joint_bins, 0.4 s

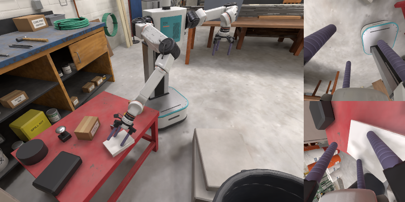R joints 83 -8 -49 85 -46 2 -12, 553 -658 60, 14 -71 -69, -92 17 -36, 86. L joints 147 82 39 141 65 108 -159, 378 302 355, 0 0 -100, 0 -100 0, 116. Torso joints 598. Camera 1198 -710 804, -72 35 -61, 46 89 -4

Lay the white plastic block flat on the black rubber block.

156 128 175 138 160 57 151 191 127 128 128 128 128 127 128 255 129
